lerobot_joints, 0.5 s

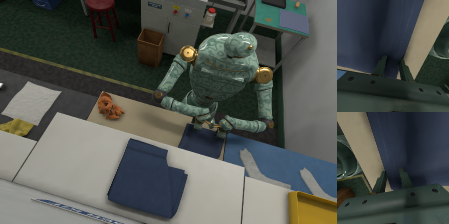R joints 77 24 -84 112 106 -116 36, 410 -54 16, 1 0 -100, 100 -2 1, 35. L joints 63 29 -66 115 110 -134 33, 421 103 17, 0 0 -100, -100 2 0, 35. Torso joints 253. Base. Camera 968 -235 1198, -46 -2 -89, -24 96 10
{"right_j1.pos": 77.3, "right_j2.pos": 23.7, "right_j3.pos": -84.0, "right_j4.pos": 112.2, "right_j5.pos": 106.3, "right_j6.pos": -115.7, "right_j7.pos": 36.0, "right_grip.pos": 32, "left_j1.pos": 62.6, "left_j2.pos": 28.5, "left_j3.pos": -66.0, "left_j4.pos": 114.9, "left_j5.pos": 109.6, "left_j6.pos": -134.1, "left_j7.pos": 33.4, "left_grip.pos": 32, "t1.pos": 253.1, "forward.pos": 0.0, "left.pos": 0.0, "turn_left.pos": 0.0}

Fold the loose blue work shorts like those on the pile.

{"right_j1.pos": 77.1, "right_j2.pos": 23.6, "right_j3.pos": -83.9, "right_j4.pos": 111.3, "right_j5.pos": 106.3, "right_j6.pos": -115.4, "right_j7.pos": 35.1, "right_grip.pos": 14, "left_j1.pos": 62.5, "left_j2.pos": 28.3, "left_j3.pos": -65.5, "left_j4.pos": 113.6, "left_j5.pos": 109.6, "left_j6.pos": -133.8, "left_j7.pos": 32.1, "left_grip.pos": 15, "t1.pos": 252.7, "forward.pos": 0.0, "left.pos": 0.1, "turn_left.pos": 0.0}
